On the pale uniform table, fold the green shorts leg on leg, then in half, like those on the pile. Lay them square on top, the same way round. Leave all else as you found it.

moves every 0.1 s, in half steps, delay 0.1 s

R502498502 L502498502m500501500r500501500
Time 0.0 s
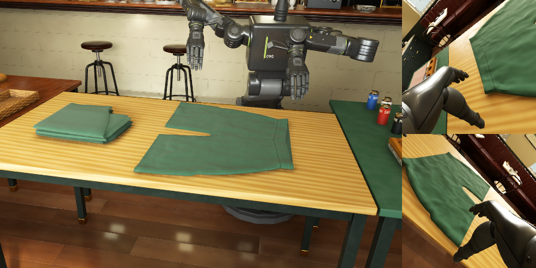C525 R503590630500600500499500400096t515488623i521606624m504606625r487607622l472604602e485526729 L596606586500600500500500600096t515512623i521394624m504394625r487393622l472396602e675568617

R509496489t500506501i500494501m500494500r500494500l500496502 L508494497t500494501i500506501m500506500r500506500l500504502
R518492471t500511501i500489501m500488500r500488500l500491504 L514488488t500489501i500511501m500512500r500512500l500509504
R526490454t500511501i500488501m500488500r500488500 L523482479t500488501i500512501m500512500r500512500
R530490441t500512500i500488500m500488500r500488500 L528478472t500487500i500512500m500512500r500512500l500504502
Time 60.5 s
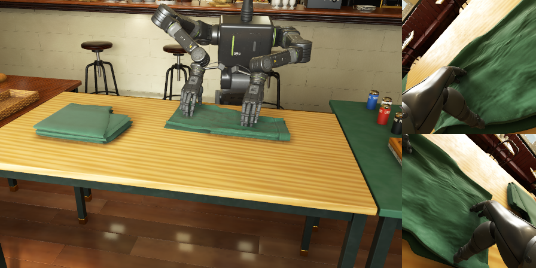C525 R500632605502600505465506406096t515487623i521606624m504611624r487607622l472603603e461547680 L554632579502600505535494594096t515513623i521390622m504381622r487394622l472396602e620578653

R503498510m500495501 L505498509m500511503
R505498507m500495501 L505496509m500509502
R505498507m500495501 L503498510m500507501
R505498509498500500500 L503498508498500500500m500506501
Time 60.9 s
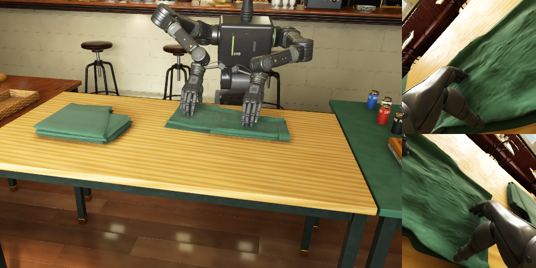C525 R501632606502600505465506406096t515488623i521605624m504607625r487607622l472603603e461546681 L554632580502600505535495594096t515512623i521394624m504392625r487394622l472396602e622576653

R503500510 L503498510
R503498510 L505498509
R503498508 L505498507
R505498507 L505498507
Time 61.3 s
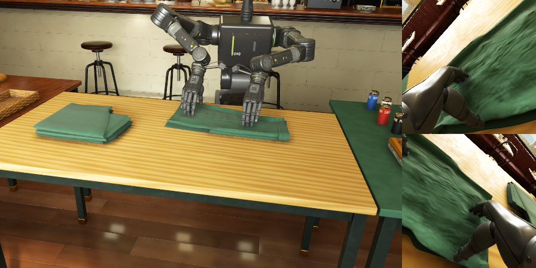C525 R501632607502600504465505406096t515488623i521605624m504606625r487607622l472603603e461546681 L555632581502600504535496594096t515512623i521394624m504395625r487394622l472396602e624576653

R505498507 L503498510m500501500
R505498509 L503498510m500500501
R503498510 L505496507m500500501
R503498510 L505496507m501500500
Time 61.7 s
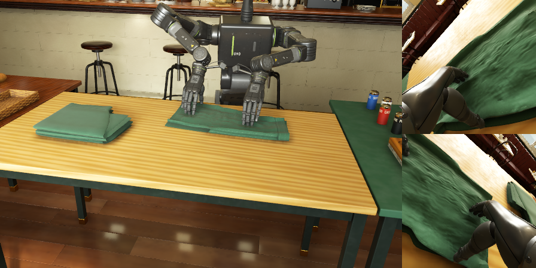C525 R502632609502600504465505406096t515488623i521605624m504606625r487607622l472603603e460546682 L555632582502600504535496594096t515512623i521394624m504395626r487394622l472396602e625576653

R503498508 L505498509m500500499
R503498508 L503498510
R503496510 L503498508
R505496509 L503496508
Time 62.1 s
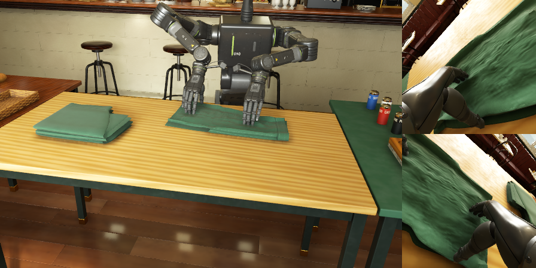C525 R502632610502600504465505406096t515488623i521605624m504606625r487607622l472603603e460545682 L556632584502600504535495594096t515512623i521394624m504394625r487394622l472396602e627576653

R505498507 L505496509
R505498507 L505498507
R503498508500500502500 L505498505
L503498504
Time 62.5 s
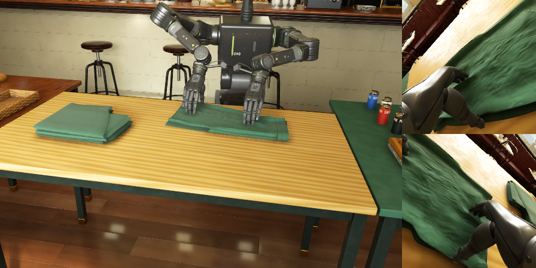C525 R503632611502600504465505406096t515488623i521605624m504605626r487607622l472603603e460545682 L556632585502600504535495594096t515512623i521394624m504394625r487394622l472396602e628576653

R502498502m500499500
hold
hold
Rm501500500
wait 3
Rm500501500
Rm499501500
hold
hold
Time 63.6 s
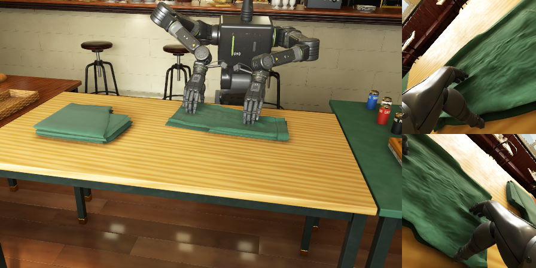C525 R503632611501600504465505406096t515487623i521605624m504606625r487607622l472603603e460545682 L556632585502600504535495594096t515512623i521394624m504394625r487394622l472396602e628576653

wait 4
R503490506t500504501i500491501m500496500r500496500l500496502 L503490506t500490502i500510502m500505501r500504500l500503502
R503482508t500510501i500485501m500490500r500490500l500492504 L503482508t500484502i500516502m500511501r500510500l500507504
R503474510498500500500t500512501i500486501m500488500r500489500l500490505 L505472507498500502500t500485501i500515501m500512500r500511500l501509504
R503468510t500512500i500494500m500488500r500489500l500495502 L505468507t500495500i500505500m500511500r500511500l501509504
R503462508498494500500t500507501i500496500m500499500r500491500l500496501 L511464509494506503500t500498500i500502500m500504500r500504500l500502501
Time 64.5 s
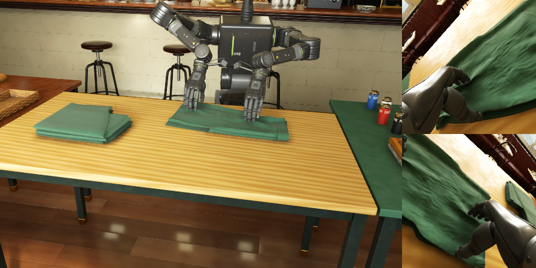C525 R503628613501600504465504406079t515499624i521591625m504595625r488596622l472593608e459543684 L557628586501600504535496594074t515497625i521410625m504405625r487404622l472404607e630573653

R503458504498486500500t501518501i499488500m500496500r500491500l500495501 L517460510492512503500t500498500m500499500r500505500l500502501
R500454500498480500500t500501500i500499500m500499500r500498500l500499500 L529456508491514505500t500492500i500504500m500499500r500506500l500505502e546482508
R498450500498478500500t500508500i500497501m500496500r500496500l500498501 L541454506491516505500t500499500i501501500m500502500r500501500l500501500e556482512
R496446501498476500500t500493499i500506500r500502500l500503500 L553454507491518505500t500498500i500501500m500502500r500499500l500501500e565488517
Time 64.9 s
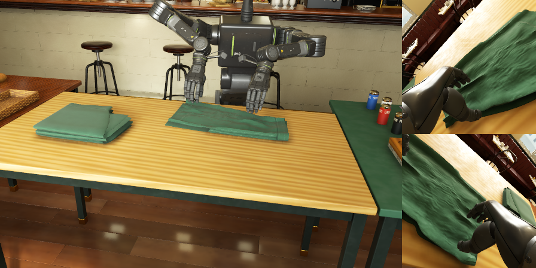C525 R503620613501600502475503403064t515509625i521585625m504591625r488588622l472589609e456540689 L561620587499600498542503590068t515493625i521412625m504407626r488412622l472409608e640570655

R494446501498478500500 L562454508491516505500t500503500i500499500m500503500e568492521
R494448497496480501500 L565454505491514505500
R492450497498482500500 L567458505493514505500
R494454497498484500500 L561462504495514505500
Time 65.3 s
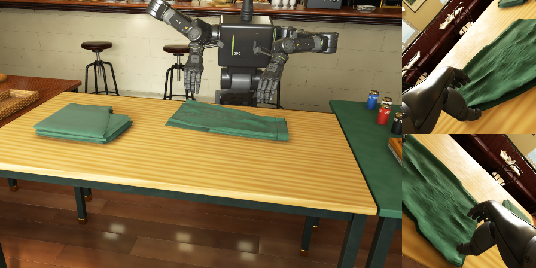C525 R501609612500600501491501400069t515505624i521589625m504590625r488589622l472590609e453538695 L574611588494599491553510584069t515495625i521411625m504410626r487410622l473412609e655568660

R494462497498486500500 L553468503494510503500
R496476499 L533480502
L510492503
hold
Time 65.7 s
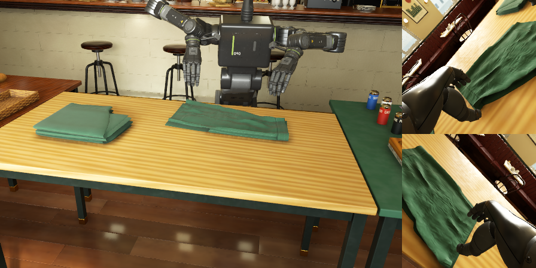C525 R500603612500600500499500400070t515504624i521589625m504590625r488589622l472590609e451537697 L582605588492599488557514581070t515495625i521411625m504410626r487410622l473412609e661568663

L500498502500500500500
hold
hold
hold
hold
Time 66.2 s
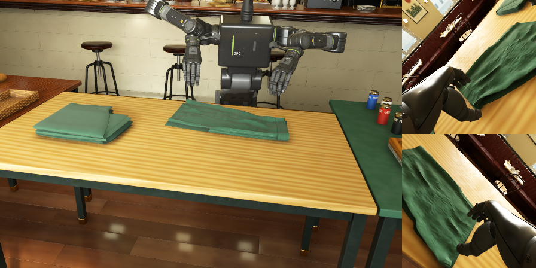C525 R500603612500600500499500400070t515504624i521589625m504590625r488589622l472590609e451537697 L582605588492599489557514581070t515495625i521411625m504410626r487410622l473412609e661568663

R502500502
hold
R501498504
hold
hold
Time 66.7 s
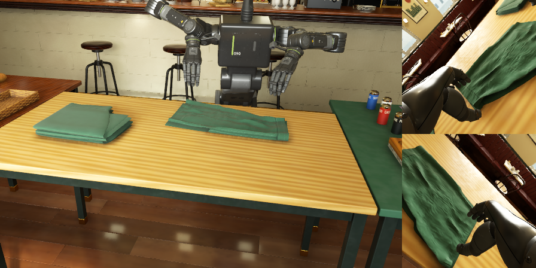C525 R500603612500600500499500400070t515504624i521589625m504590625r488589622l472590609e451537697 L582605588492599489557514581070t515495625i521411625m504410626r487410622l473412609e661568663

R498494502
R494488503498500500500
R488482504496500503500
R480476505
R477470507497500505500
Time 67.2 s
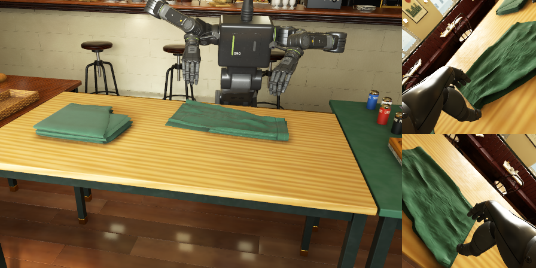C525 R498601612499600498499498400070t515504624i521589625m504590625r488589622l472590609e450537700 L582605588492599489557514581070t515495625i521411625m504410626r487410622l473412609e661568663

R473464508495502505500
R467460511493502505500e490488530
R463456513493500505500e489486536
R460448518493500505500e487486540
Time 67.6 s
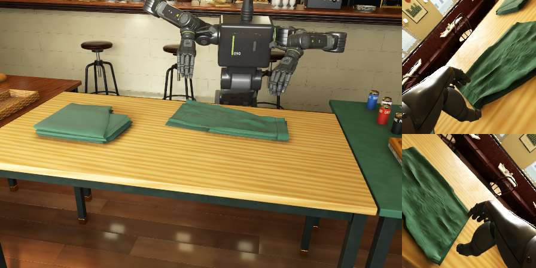C525 R491593613496600494498494400070t515504624i521589625m504590625r488589622l472590609e447535706 L582606588492599489557514581070t515495625i521411625m504410626r487410622l473412609e661569663

R458444520491502505500e486490544
R457444524491502505500e485492549
R455446526491500505500e483496551
R454440531490500503500e483498553
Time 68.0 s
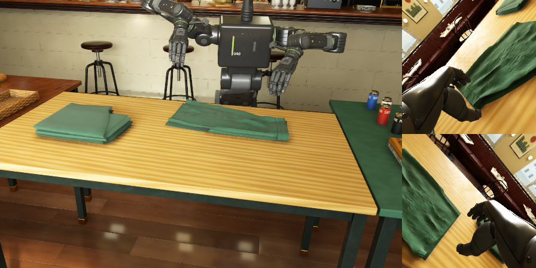C525 R482582617493599488498488401070t515504624i521589625m504590625r488589622l472590609e444533717 L582606588492599489557514581070t515495625i521411625m504410626r487410622l473412609e661569663

R454440535490500503500e481502555
R455444539490498503500e482508557
R453450541490500501500e480516557
R451458543492502497500e477526556
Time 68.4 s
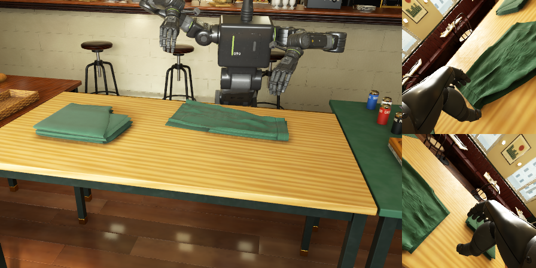C525 R472570624491598480499480402070t515504624i521589625m504590625r488589622l472590609e439536730 L582605588492599489557514581070t515495625i521411625m504410626r487410622l473412609e661569663

R450466545493502493500e475536554
R450480547496504488500e474548548
R450498545500506482500e474562542
R455516541503506475500e474576530
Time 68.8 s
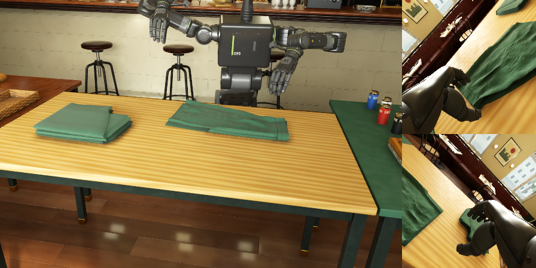C525 R461565634497597476495476403070t515504624i521589625m504590625r488589622l472590609e433547741 L582605588492599489557514581070t515495625i521411625m504410626r487410622l473412609e660569663

R466534533506504469500e474588518
R483546525509500462500e478594503
R506554515513494462500e484596486
R529556506515488464500e491594465 Le502500500
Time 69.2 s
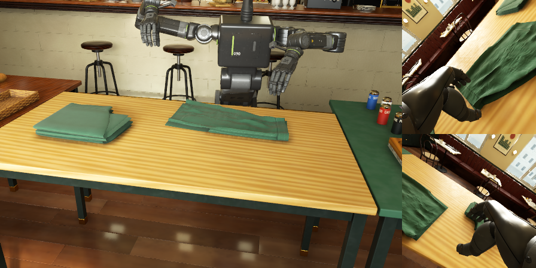C525 R456573640521596480488482402070t515504624i521589625m504590625r488589622l472590609e429568741 L582605588492599489557514581070t515495625i521411625m504410626r487410622l473412609e660569663

R550552497515482466500e499588450
R569542490514476470500e506580439
R581532489511470478500e512568428
R585516486506466487500e516546425
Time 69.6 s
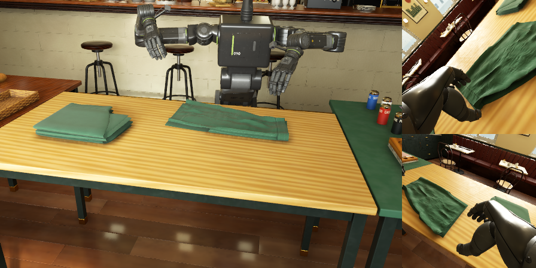C525 R468584639546589495500495400070t515504624i521589625m504590625r488589622l472590609e429584729 L582605588492599489557514581070t515495625i521411625m504410626r487410622l473412609e661568663

R585506484503464495500e518528427
R579500485498464502500e517512435 L502496502
R571496486493464507500e516496441
R561494488491468511500e513486452
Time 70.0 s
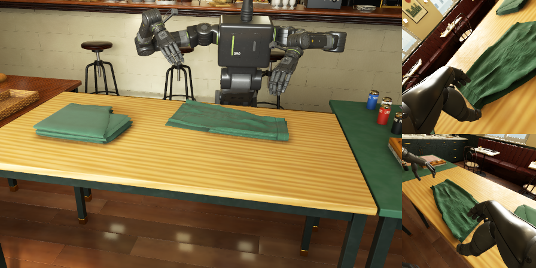C525 R485586636547588509526496404070t515504624i521589625m504590625r488589622l472590609e433587715 L582605588492599489557514581070t515495625i521411625m504410626r487410622l473412609e661568663

R551492489488470516500e512478458
R545492490488472518500e511472464
R539492491488474518500e511470466
R535490493488476518500e510468472
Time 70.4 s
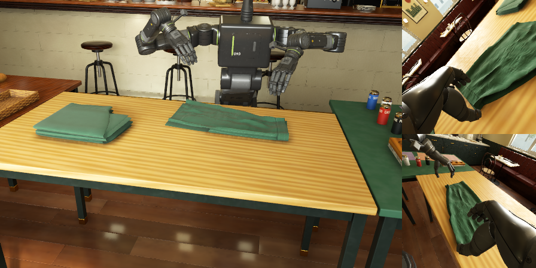C525 R495585633534593511547493412070t515504624i521589625m504590625r488589622l472590609e435581707 L582605588492599489557514581070t515495625i521411625m504410626r487410622l473412609e661568663

R531492494488476518500e511468474
R527490494488478518500e511466476
R523492495490480516500e509468481
R518490496490484516500e510470483
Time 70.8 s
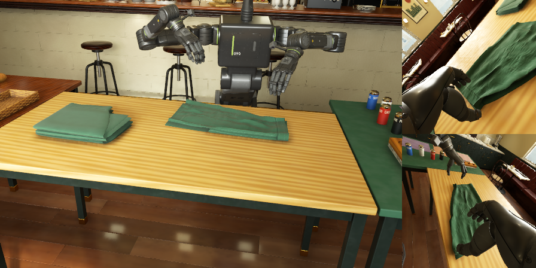C525 R500584631520598508563494422070t515504624i521589625m504590625r488589622l472590609e437574702 L582605588492599489557514581070t515495625i521411625m504410626r487410622l473412609e661568663

R516490496490486516500e508470487
R514492498492486515500e507472491
R510492499494488513500e507476491
R508492499495490511500e507480491
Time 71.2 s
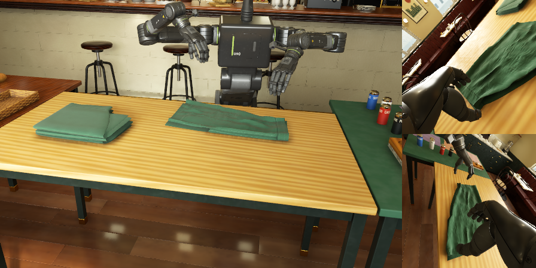C525 R503583630508600504571497430070t515504624i521589625m504590625r488589622l472590609e439568700 L582605588492599489557514581070t515495625i521411625m504410626r487410622l473412609e661568663

R506494499495492509500e505480495
R504494499495494509500
R502494500497496506500
R502496502499496504500e503492495
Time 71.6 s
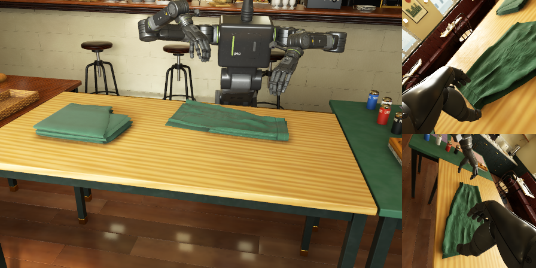C525 R503582629501600501575500434070t515504624i521589625m504590625r488589622l472590609e440565699 L582605588492599489557514581070t515495625i521411625m504410626r487410622l473412609e661568663

Re502490500
R502498502
hold
hold
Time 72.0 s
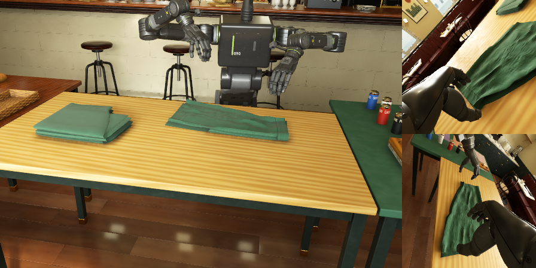C525 R503581629500600500576500435070t515504624i521589625m504590625r488589622l472590609e440564699 L582605588492599489557514581070t515495625i521411625m504410626r487410622l473412609e661568663

hold
hold
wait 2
L501498504 B501500500
L501498506 B502499501
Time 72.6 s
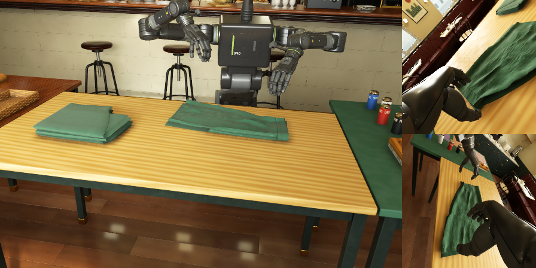C525 R503582629500600500576500435070t515504624i521589625m504590625r488589622l472590609e440564699 L582605588492599489557514581070t515495625i521411625m504410626r487410622l473412609e661568663

L503498508 B503499501
L503498508500502500500 B504499501
L501498510 B504499501
L502498512 B505498501
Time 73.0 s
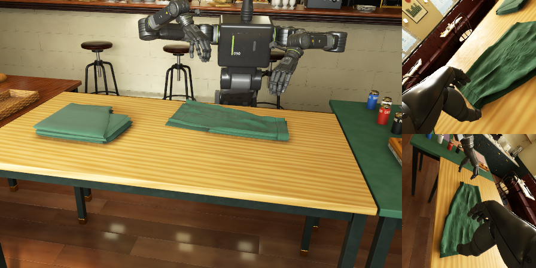C525 R503582627500600500576500435070t515504624i521589625m504590625r488589622l472590609e440564697 L582605588492599489558514580070t515495625i521411625m504410626r487410622l473412609e661568662

L502498516 B506498501
L502496516 B507498502
L502498516 B508498502
L502498518 B509498502
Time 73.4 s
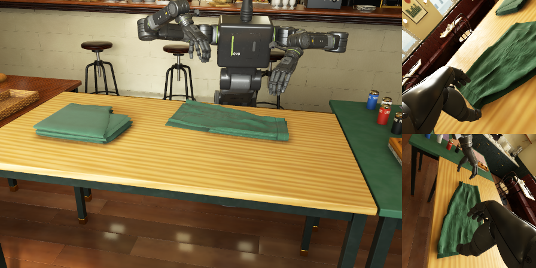C525 R503582625500600500576500436070t515504624i521589625m504590625r488589622l472590609e439564693 L582605588492599488557514581070t515495625i521411625m504410626r487410622l473412609e662568661

L501498520500502500500 B510497502
L501498522 B510497503
L501496524 B511497503
L503496524 B511497503
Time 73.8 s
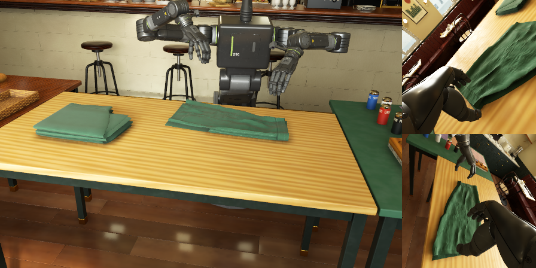C525 R502582620500600500577500436070t515504624i521589625m504590625r488589622l472590609e438564688 L582606588492599489557514581070t515495625i521411625m504410626r487410622l473412609e664568659

R502496502 L504498526500502500500 B512496503
L502498526e513496508 B513496503
L500498526500502500500e511492509 B514496503
L502498528 B514496504
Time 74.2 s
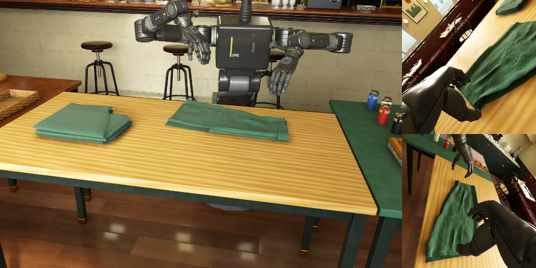C525 R502582614500600500577500437070t515504624i521589625m504590625r488589622l472590609e437564681 L582605588492599488557514581070t515495625i521411625m504410626r487410622l473412609e666567656

L504496532 B514496504
L502500532500502500500 B515496504
L502498532 B515496504
L502498530 B516495504
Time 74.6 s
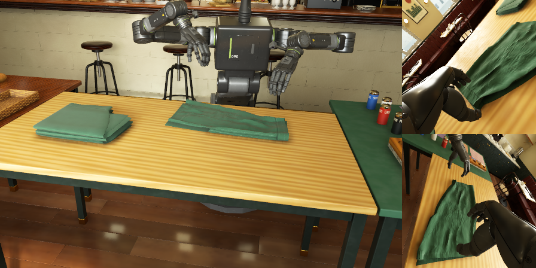C525 R502581607500600500578500438070t515504624i521589625m504590625r488589622l472590609e436564674 L582605588492599488557514581070t515495625i521411625m504410626r487410622l473412609e668567654

L502498532502502500500 B516495504
L501498534 B517495504
L502500532500502500500 B516495504
L503498534 B517495504
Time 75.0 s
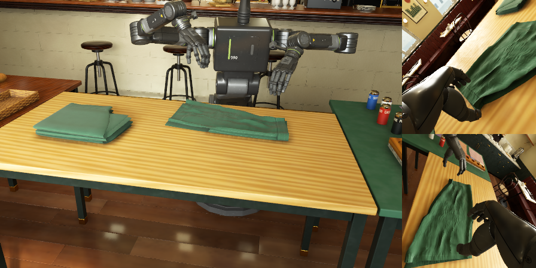C525 R501582599500600500579500439070t515504624i521589625m504590625r488589622l472590609e434564665 L582605588492599489557514581070t515495625i521411625m504410626r487410622l473412609e670567650

L503498534500502500500 B517495504
L503498534 B517496504
L503498534500502500500 B517495505
L503496536e512494512 B517495505
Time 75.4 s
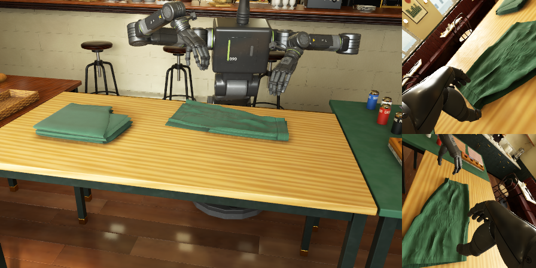C525 R500582591500600500580500440070t515504624i521589625m504590625r488589622l472590609e433564656 L582605588492599488557514581070t515495625i521411625m504410626r487410622l473412609e671568647

L501498534500502500500e512494512 B517495505
L501498534e512498512 B516495504
L502498532500502502500e510498513 B516495504
L500498532 B516496504
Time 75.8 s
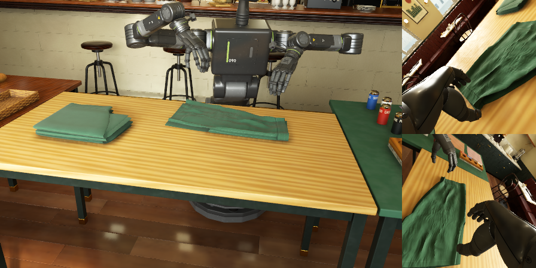C525 R500582583500600501581500441070t515504624i521589625m504590625r488589622l472590609e432564647 L582605588492599488557514581070t515495625i521411625m504410626r487410622l473412609e673567645

L503498534500502500500 B516496504
L504498532 B516495504
L502498532500502500500 B516495504
L500498530502502500500 B516496504
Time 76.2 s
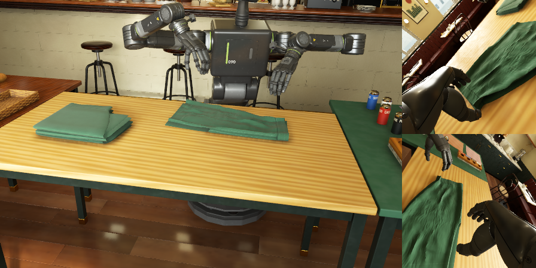C525 R500581576500600500581500442070t515504624i521589625m504590625r488589622l472590609e431564639 L582605588492599488557515581070t515495625i521411625m504410626r487410622l473412609e674567642

L500498530502502500500 B515496503
L502498530500502500500 B514496503
L502498528 B513496504
L502498526500502500500 B513496504
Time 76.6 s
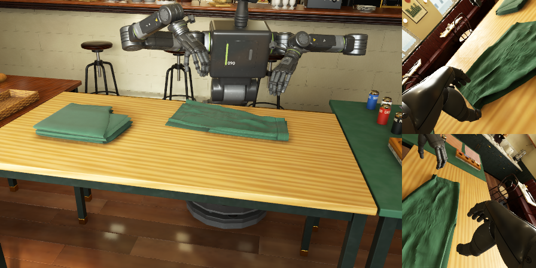C525 R500582569500600500582500443070t515504624i521589625m504590625r488589622l472590609e430564631 L582605588492599488557514581070t515495625i521411625m504410626r487410622l473412609e675567639

L502498526 B512496503
L501498524500502500500 B512497503
L501498524 B511497503
L503498522 B511497503
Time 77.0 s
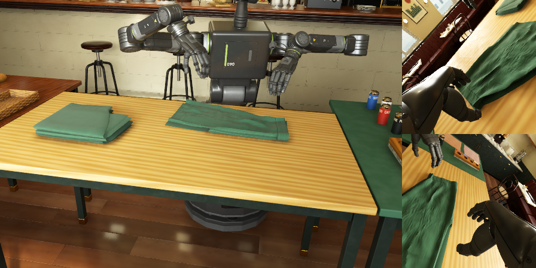C525 R500582563500600500582500443070t515504624i521589625m504590625r488589622l472590609e430564625 L582605588492599488558514581070t515495625i521411625m504410626r487410622l473412609e676567637

L501498520 B510497502
L500498518500502500500 B509497502
L500498518 B508498502
L500498518 B507498502
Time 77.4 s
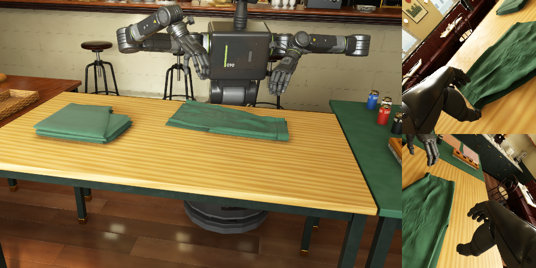C525 R500582559500600500583500444070t515504624i521589625m504590625r488589622l472590609e429564620 L582605588492599489558514581070t515495625i521411625m504410626r487410622l473412609e676567636

L502498514 B507498502
L502498512 B506498502
L499498510 B505499501
L499498510 B504499501
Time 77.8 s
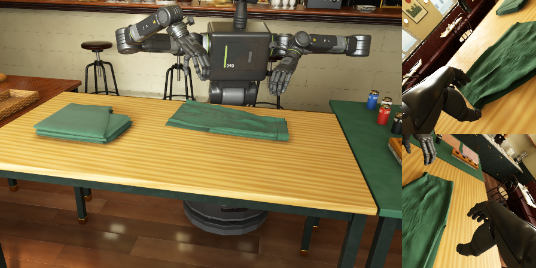C525 R500582555500600500583500444070t515504624i521589625m504590625r488589622l472590609e429564617 L582605588492599489557514581070t515495625i521411625m504410626r487410622l473412609e676567634

L501498508 B503499501
L501498506 B502499501
L501498504500502500500
L501498504
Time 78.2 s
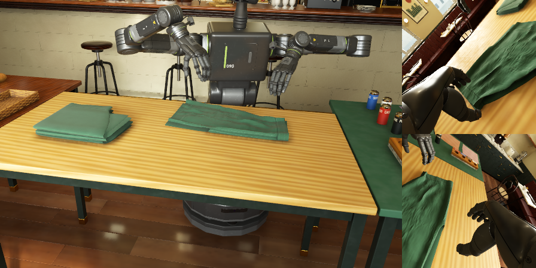C525 R500582554500600500583500445070t515504624i521589625m504590625r488589622l472590609e429564616 L582605588492599488557514581070t515495625i521411625m504410626r487410622l473412609e676567634

hold
hold
hold
R524502499500498500500t500505500i500496500m500496500r500497500l500497500 L504498497500506500500t500497500i500504500m500504500r500503500l499501500
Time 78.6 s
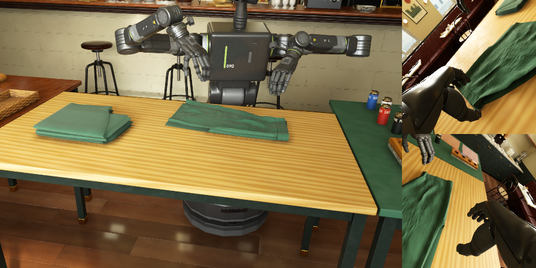C525 R500582554500600500583500445070t515504624i521589625m504590625r488589622l472590609e429564616 L582605588492599489558514580070t515495625i521411625m504410626r487410622l473412609e677567634

R552508495500494500500t500506500i500495500m500491500r500495500l500496500 L507498493500514500500t500491500i500509500m500509500r500509500l499502500
R570512494500492500500t500506500m500495500l500497500 L511500488500518500500t500496500i500502500m500501500r500506500l499501499
R576514494500492500500t500505500i500495500m500495500r500495500l499501499 L512502488500520498500t500487499i500506500m500503499r500506500l499502499
R581516491500492500500t500505500i500495500m500497500r500495500l499503498 L512502488500524498500t500498500m500504500l499497498
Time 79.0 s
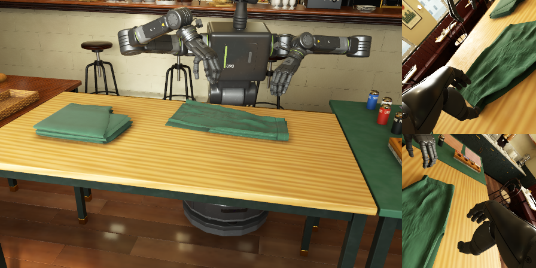C525 R513584553500600501586500449057t515511624i521583625m504583625r488584622l473583611e436564608 L584606586491599490567514573057t515488625i521417626m504415625r488417622l473417611e678569637

R585520490498490500500t500502500i500499500m500499500l499500498e550496455 L510504486502526498500t500498500m500505500r500503500
R589524490498490500500t500510499i500496499m500497499l499499498e554494456 L512504484502526500500t500497500i500502500m500501500l500501499
R591526489500490500500t500501500i500499500m500499500l499503498 L512506484500528500500t500501500i501500500m500501500l500503500
R592528491500488498500t500507500i500495500m500497500l500500499 L512508484500530498500t500501500m500501500
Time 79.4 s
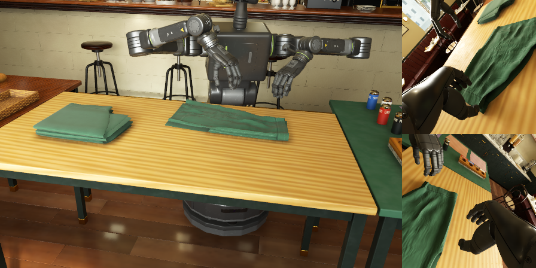C525 R532589550499600501589501455046t515518624i521579625m504579625r488580622l472583609e447563598 L586607582490599492580512559049t515484624i521421625m504419625r488420622l472418609e678570638

R589532490500488498500t500496500i500500501m500500501 L510512484502532498500
R587534488498488500500i500501500 L508512485502532498500
R585536488498488500500m500501500e568508466 L508514485500532498500i499500500
R581536489498488498500 L506512485500532498500
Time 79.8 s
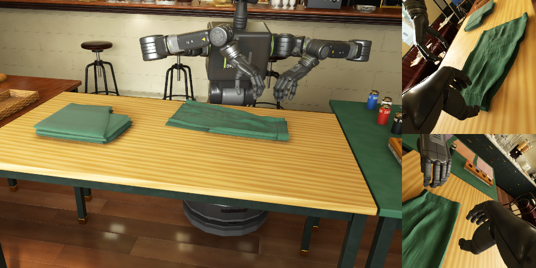C525 R551597547499600500593501463050t515514624i521579625m504579626r488580622l473582609e462566590 L589610579490599496592510539050t515486624i521421625m504420625r488420622l472418609e677573635

R577538489500488498500 L504512485500532498500
R571538490500488500500 L504514485500532498500
R565538489498490500500 L502516486501532496500e482506470
R559540490498490500500 L500516488499530496500e479504469
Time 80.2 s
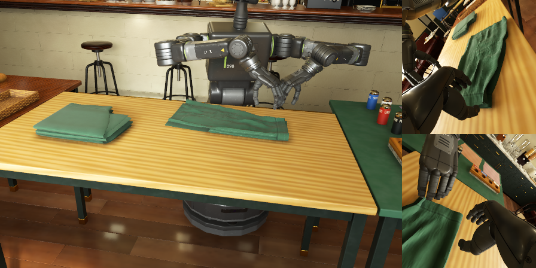C525 R567606544499600500596501472050t515514624i521579625m504579625r488580622l473582609e476570585 L590614575491600499598509516050t515486624i521421625m504420625r488420622l472418609e674576629

R555540490500492502500 L500518488499528496500
R549542491500492502500 L501522490499526496500
R545540492500492502500 L500520488499524496500
R535538493500494500500 L499520492499522496500
